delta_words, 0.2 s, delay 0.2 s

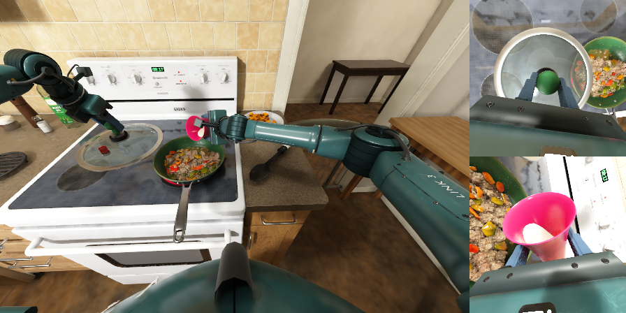R -109 332 534, -57 43 70, -6 -87 48, 69. L -393 278 456, 9 91 41, 97 2 -26, 40. Base. Head 0 42. Camera 1368, 0 67 74, 100 0 0

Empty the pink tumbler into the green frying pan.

R left 5 down 3 near 2 tipaway 6 ccw 5 tipright 8 close 5 L up 3 near 1 tipaway 0 close 6 B500500500
